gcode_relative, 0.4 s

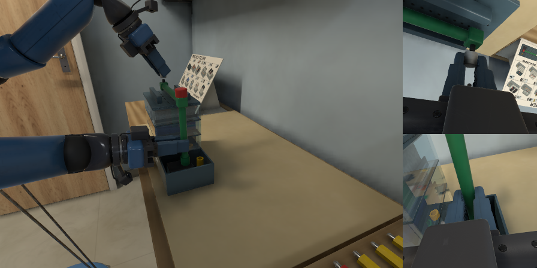R 484 -3 124, 99 0 -11, 0 -100 0, 15. L 488 176 270, 55 14 -82, -26 97 0, 17. Base. Camera 373 -419 347, 33 85 -42, 93 -37 -2

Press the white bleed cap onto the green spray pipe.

T1 G91 G1 X0.0 Y0.0 Z0.0 A0.0 B0.0 C0.0 S0.0
T2 G91 G1 X-0.1 Y0.1 Z-3.8 A0.4 B-0.4 C0.0 S0.0
